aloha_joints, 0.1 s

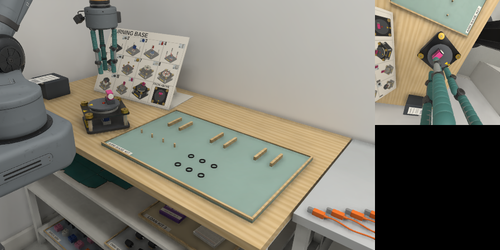R joints -73 55 32 81 -23 79 22, 498 271 1002, 0 -1 -100, -45 -89 0, 35. Torso joints 754. Camera -171 -648 1319, 69 58 -43, 64 -77 1
[-1.268, 0.962, 0.554, 1.422, -0.398, 1.378, 0.387, 0.27, 0.754]

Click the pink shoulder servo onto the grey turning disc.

done
